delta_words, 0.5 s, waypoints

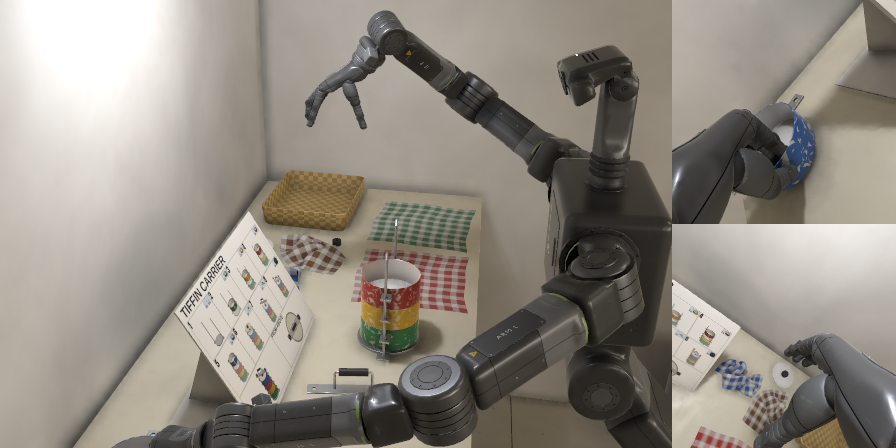R 1 499 1518, 0 100 0, -98 0 20, 96, tips 15 -12 123, 21 106 124, 4 106 125, -13 107 122, -28 104 102. L -271 912 898, -22 97 7, 84 23 -49, 0, tips 17 -38 123, 20 -51 126, 4 -47 124, -12 -47 121, -27 -51 109. Base. Camera 954, 0 44 90, 100 0 0

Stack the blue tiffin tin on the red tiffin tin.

R right 1 L right 33 up 79 near 5 tipaway 0 open 1t503465481i498523488m501508495r500503498l500500500 B500500500
